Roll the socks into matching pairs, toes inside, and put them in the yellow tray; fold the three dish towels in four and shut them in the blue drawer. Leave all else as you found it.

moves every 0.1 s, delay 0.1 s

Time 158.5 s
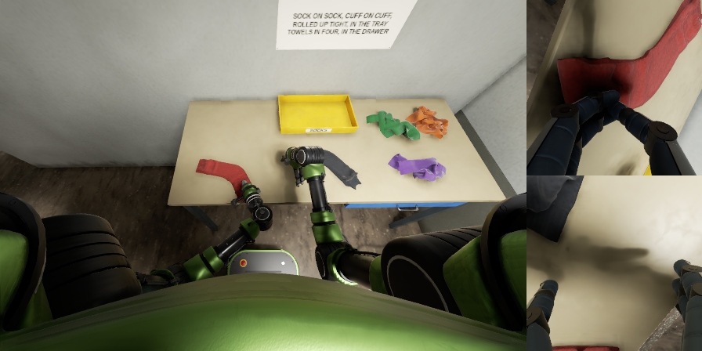C564 R537701355500600500551500414126t500425645i512574647m488574647e557656255 L482707337474579556467438571000t500501644i512497646m488498647e439656237 E500563

L498496499481500491500i500485501
L499496500480500490500t500516501i500487501m500487501
L500496500480500490500t500509501
L500496500480500490500m500496500
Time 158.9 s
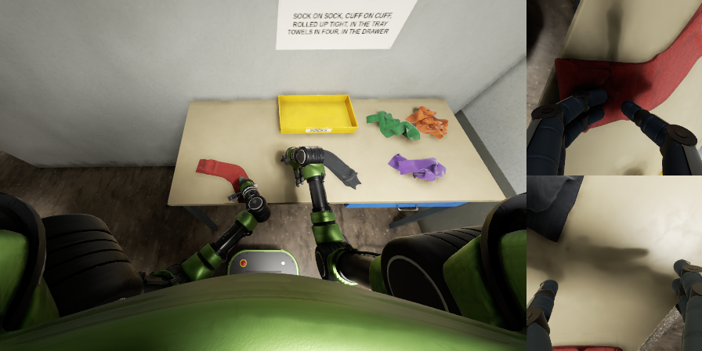C564 R537701355500600500551500414126t500425645i512574647m488574647e557656255 L482706336481590540462455581020t500518645i512482646m488481646e440656237 E500563

L500497500480500490500
L500497500479500490500t500501500
L500498500479501490500
L500498501479501491500
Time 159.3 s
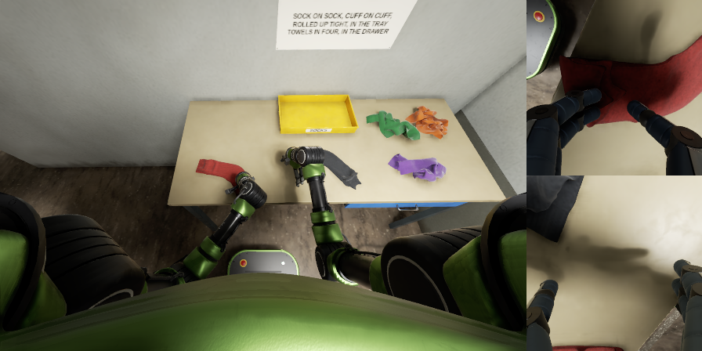C564 R537701355500600500551500414126t500425645i512574647m488574647e557656255 L482706336491598520459478588029t500524646i512477646m488477646e444656239 E500563

L500498500480501491500
L500498500480500491500
L499499500479500490500
L499499500479500490500
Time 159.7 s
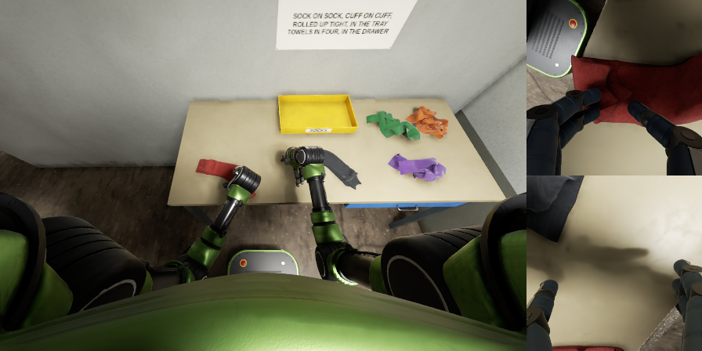C564 R537701355500600500551500414126t500425645i512574647m488574647e557656255 L482705335501600498459503591030t500524646i512477646m488477646e448657245 E500563

L500499500480500490500
L500499499480500491500
L501499497481500491500
L501499496481500491500
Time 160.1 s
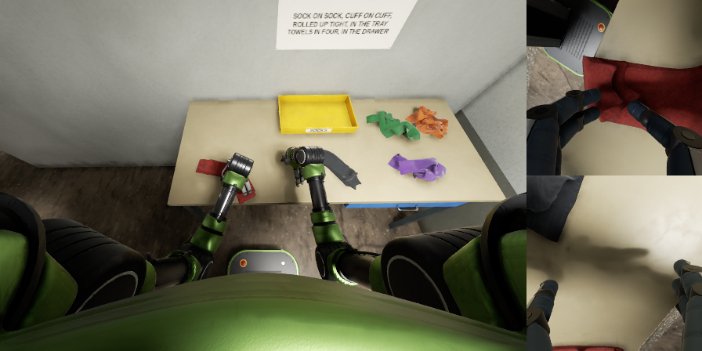C564 R537701355500600500551500414126t500425645i512574647m488574647e557656254 L482705335511596476460527588030t500524646i512477646m488477646e451656253 E500563

L502500495481500491500
L502501495481500491500
L502501495485500493500
L502501494494500497500
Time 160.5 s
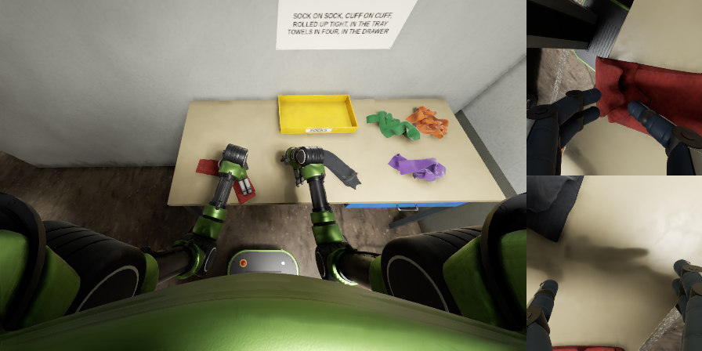C564 R537701355500600500551500414126t500425645i512574647m488574647e557656254 L483705333520588456463548580030t500524646i512477646m488477646e453655261 E500563

L502501493502500501500
L503501493508500504500
L503501492511500505500
L503501493512500506500
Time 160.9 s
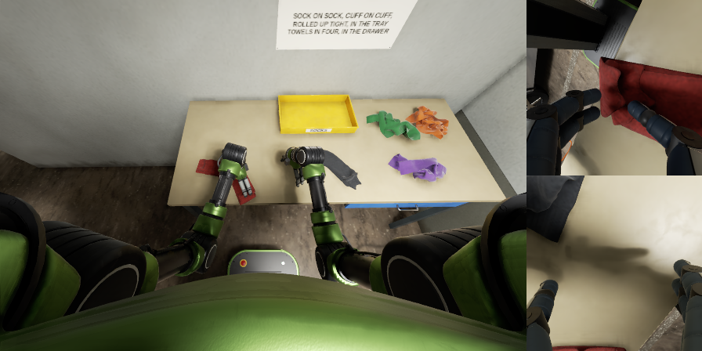C564 R537701354500600500551500414126t500425645i512574647m488574647e557656254 L484706331521586453464551578030t500524646i512477646m488477646e453655261 E500563

L503500493513500506500
L503500493513500505500
L503501493513500506500
L502502494515500507500
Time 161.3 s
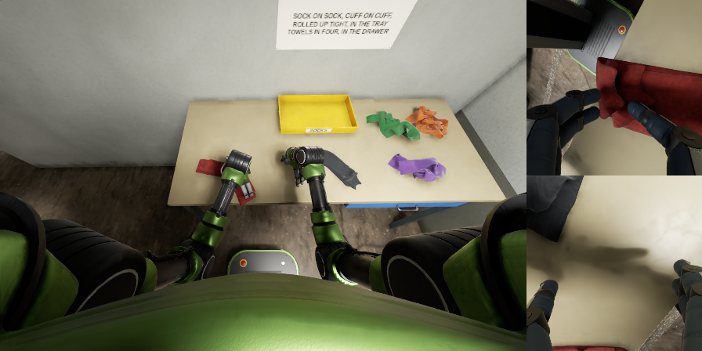C564 R537701355500600500551500414126t500425645i512574647m488574647e557656254 L485706330516593465461538584030t500524646i512477646m488477646e452656254 E500563

L502503495518500508500
L501504496520500509500
L501504496520500509500
L501504496520500509500
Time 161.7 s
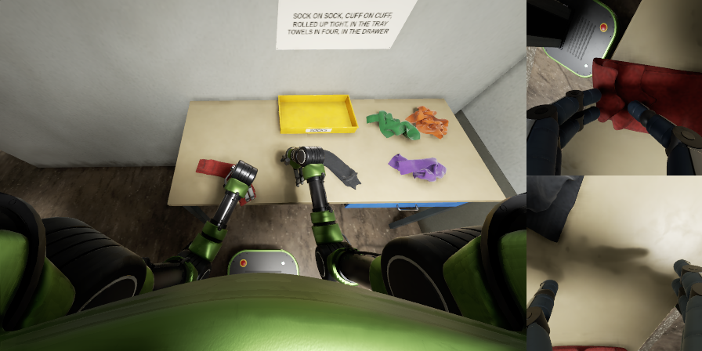C564 R537701355500600500551500414126t500425645i512574647m488574647e557656254 L485707329508598482459520589030t500524646i512477646m488477646e449657247 E500563

L502504495520500509500
L502504495521500510500
L502504495519500509500
hold
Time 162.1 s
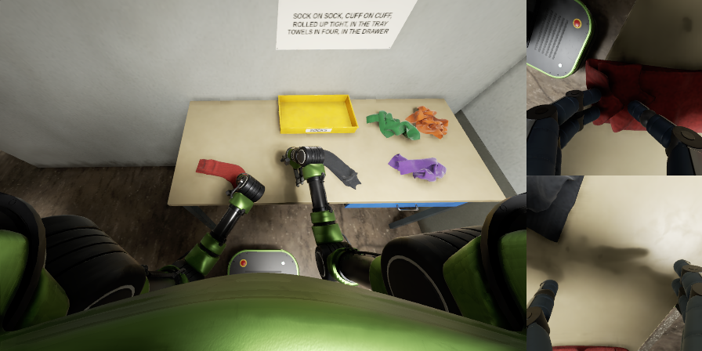C564 R537701355500600500551500414126t500425645i512574647m488574647e557656255 L485709329498600504458496591030t500524646i512477646m488477646e444656240 E500563

hold
hold
L500501500501500500500
hold
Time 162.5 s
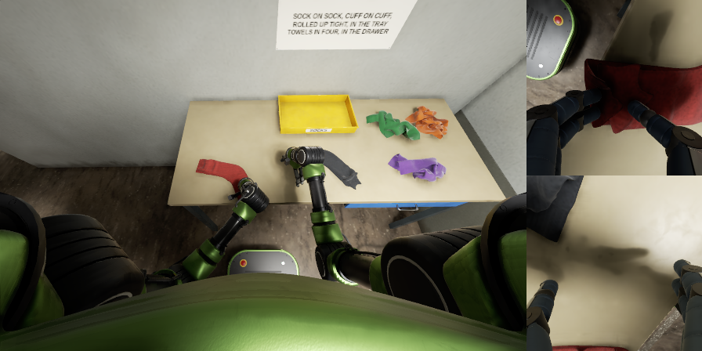C564 R537701355500600500551500414126t500425645i512574647m488574647e557656255 L486709329493599515459484590030t500524646i512477646m488477646e442656238 E500563

Li500499501
L500500499m500499501
hold
Lt500495500i500504501m500504501
L499501500502500501500i500505500m500505500
L499501501503500502500t500495500i500505500m500505500
L498501502504500502500t500495500i500506500m500506500
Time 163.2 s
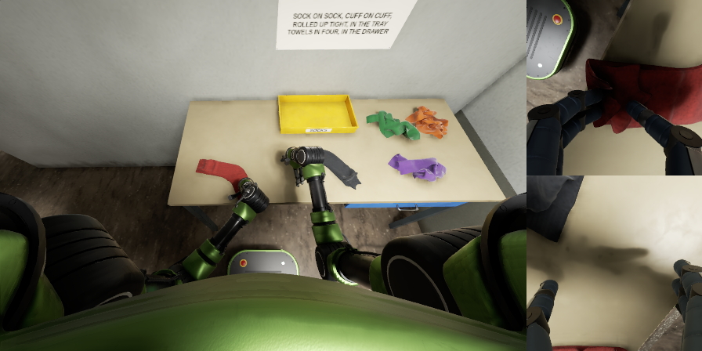C564 R537701355500600500551500414126t500425645i512574647m488574647e557656255 L486709329493599515459483590024t500521646i512480647m488480647e442656238 E500563

L498500502505500502500t500495500i500505500m500505500
L498500503505500502500t500495500i500505500m500505500
L498500503505500502500t500495500i500505500m500505500
Lt500494500i500505500m500505500
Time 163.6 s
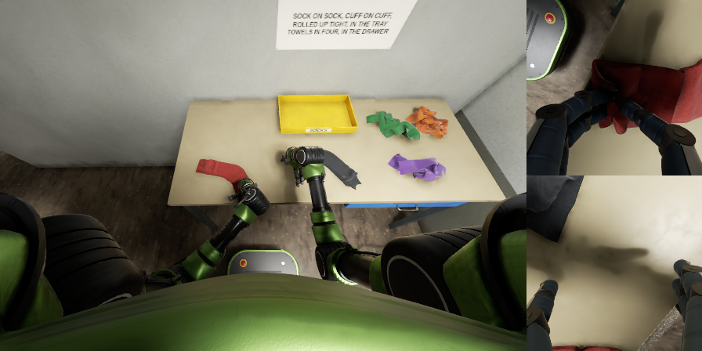C564 R537701355500600500551500414126t500425645i512574647m488574647e557656255 L485709329491598520459478589012t500516646i512486647m488486647e441656237 E500563

L498500502t500494500i500505500m500505500
L499499502502500501500t500494500i500505500m500505500
L498499502t500494500i500505500m500505500
L499499502t500495499i500506499m500506499
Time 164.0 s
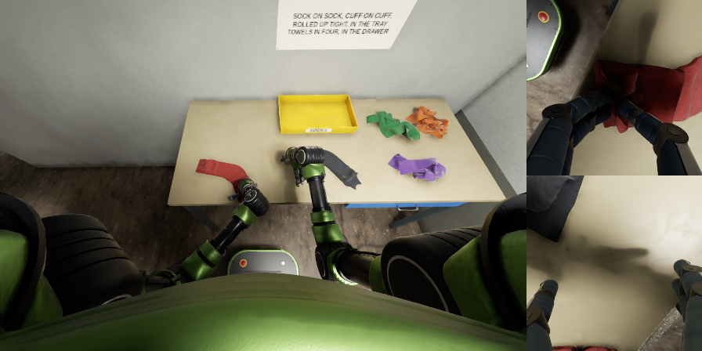C564 R537701355500600500551500414126t500425645i512574647m488574647e557656255 L485709330490597523459475588004t500511646i512490647m488490647e441656237 E500563

L499499502t500497498i500507499m500507499
L499499502501500500500i500508499m500508499
L499499502t500497498i500503499m500508499
Lt500493497i500505497m500505497
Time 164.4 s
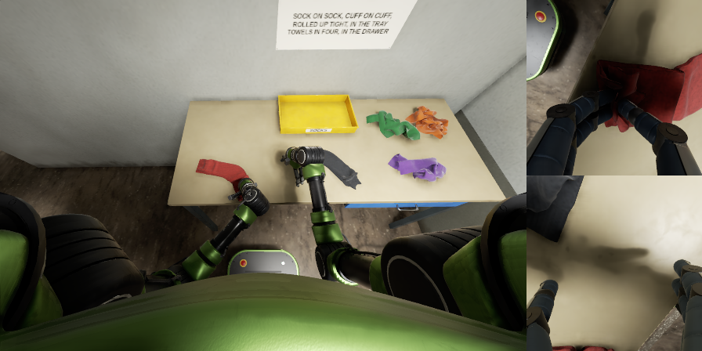C564 R537701355500600500551500414126t500425645i512574647m488574647e557656255 L484709331489597524460474588003t500512647i512492648m488492648e441656237 E500563

Lt500483493i500512494m500511494
Lt500475488i500518491m500517491
Lt500472485i500521489m500520489
Lt500473485
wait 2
L500499497
L502499494
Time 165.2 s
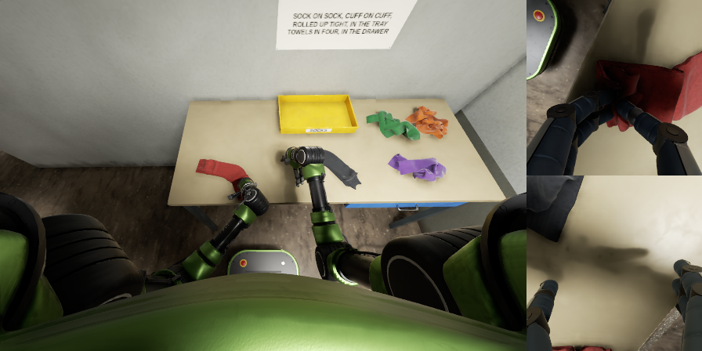C564 R537701355500600500551500414126t500425645i512574647m488574647e557656255 L484709332489596524460473588001t500511646i512492647m488493648e441656237 E500563

L503499491499500500500
L505498488498500499500
L507497485495500498500
L508496483493500497500
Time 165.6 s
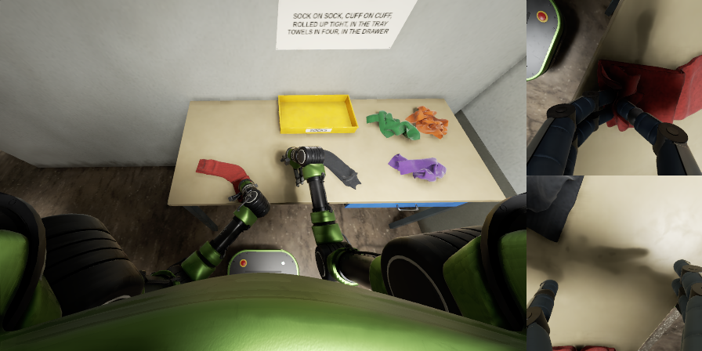C564 R537701355500600500551500414126t500425645i512574647m488574647e557656255 L485709329489597523459475588001t500511646i512492647m488493648e441656237 E500563

L508495482490500496500
L507495483488500495500
L504494488485500493500
L502492494483500492500
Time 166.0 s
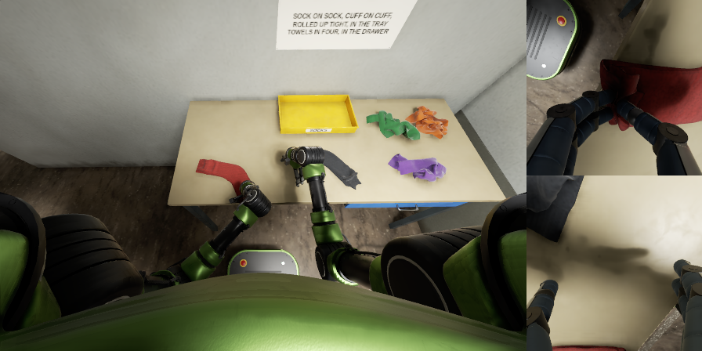C564 R537701355500600500551500414126t500425645i512574647m488574647e557656255 L488707324494599513459485590001t500510646i512492648m488493648e440656237 E500563

L500490499481500491500
L500487502480500490500
L499487503479500490500
L498488503479500490500
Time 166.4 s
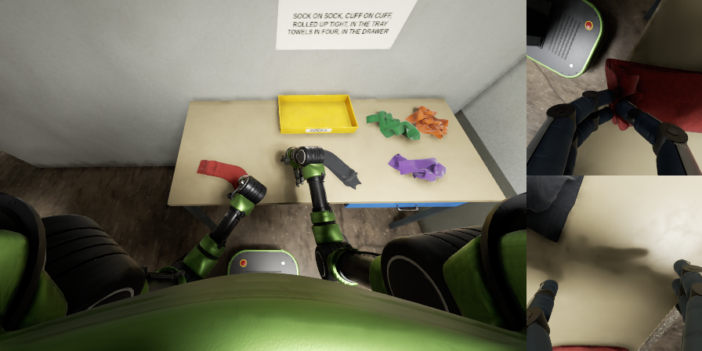C564 R537701355500600500551500414126t500425645i512574647m488574647e557656255 L488705323503600493458508590001t500510646i512492648m488493648e444656240 E500563

L497489505479501490500
L496490507479501490500
L495491511479500490500
L493493514479500490500
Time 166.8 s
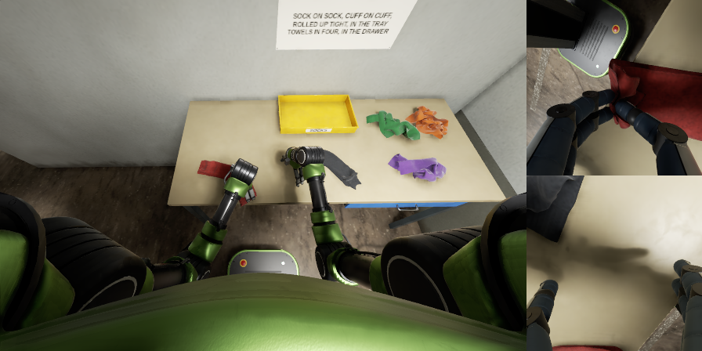C564 R537701355500600500551500414126t500425645i512574647m488574647e557656255 L487701324513595471461532586000t500508645i512493647m488494647e449657247 E500563

L492494517479500490500t500477487
L491495519479500490500
L490497519480500491500
L490500518481500491500
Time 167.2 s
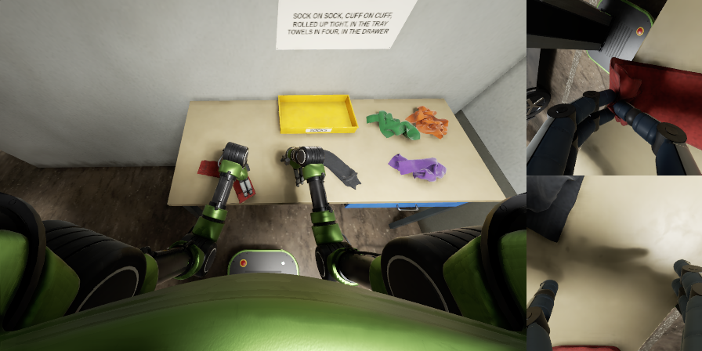C564 R537701355500600500551500414126t500425645i512574647m488574647e557656254 L485700329523583450465555576000t500508645i512493647m488494647e453655260 E500563

L491503518482500492500
L491505517483500492500
L492506516484500492500
L492507515486500493500
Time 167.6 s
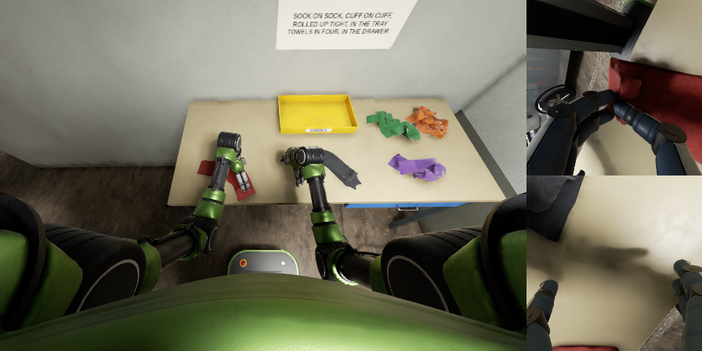C564 R537701355500600500551500414126t500425645i512574647m488574647e557656254 L483700334530570434471572563000t500507645i512493647m488494647e454652273 E500563

L493509512
L495510509495500497500
L496511506
L498509504
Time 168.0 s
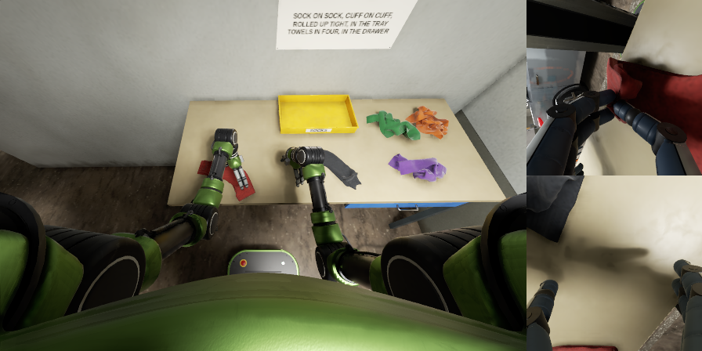C564 R537701354500600500551500414126t500425645i512574647m488574647e557656254 L481703338533560427475580555000t500507645i512493647m488494647e454648283 E500563

L499506502
hold
hold
hold
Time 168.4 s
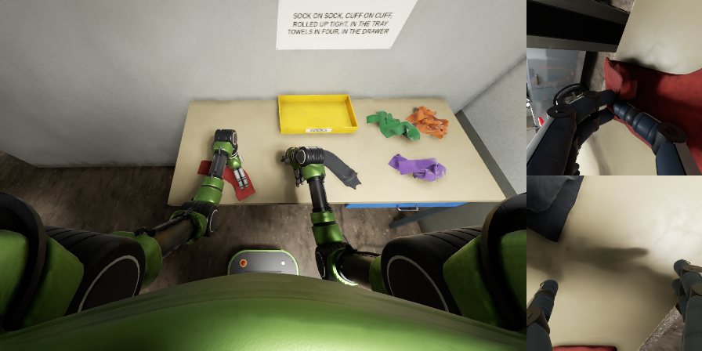C564 R537701354500600500551500414126t500425645i512574647m488574647e557656254 L481705339533560427475580555000t500507645i512493647m488494647e454647285 E500563

hold
L500499499506500503500t500478488i500520490m500519490
L500499500512500506500t500487493i500512494m500510494
L500499500517500508500t500502499i500498498m500496498
L500499499519500509500t500512500i500489499m500488499
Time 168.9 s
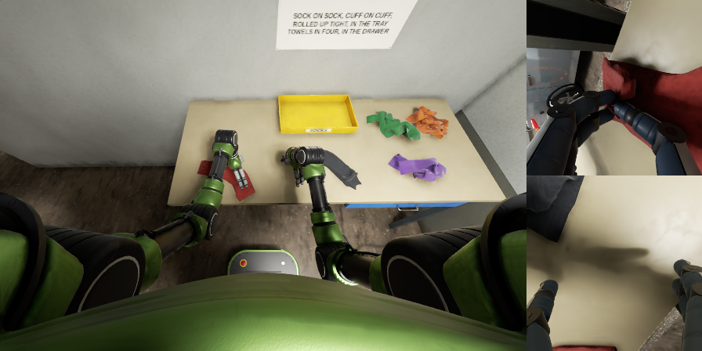C564 R537701354500600500551500414126t500425645i512574647m488574647e557656254 L481705339531566432473575560000t500507644i512492647m488494647e454648282 E500563

L500499499519500509500t500514501i500488499m500487500
L499498499519500509500t500512502i500489501m500488501
L500498499519500509500t500505501i500495501m500495501
L500498499520500509500t500501500
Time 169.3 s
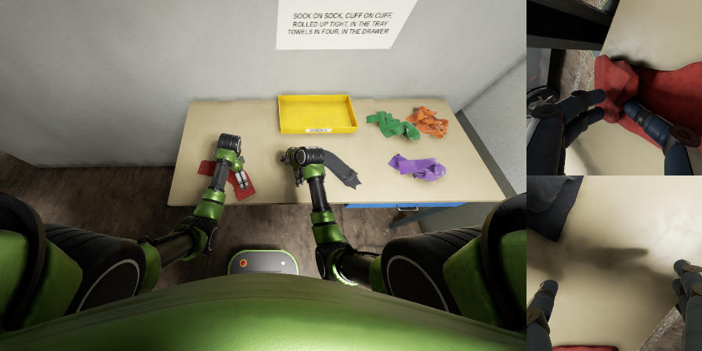C564 R537701355500600500551500414126t500425645i512574647m488574647e557656254 L480706340524581447466558574022t500521645i512481646m488481646e454652273 E500563

L500498499520500509500t500499500
L500498499520500509500
L500499499519500509500
L500501499519500509500
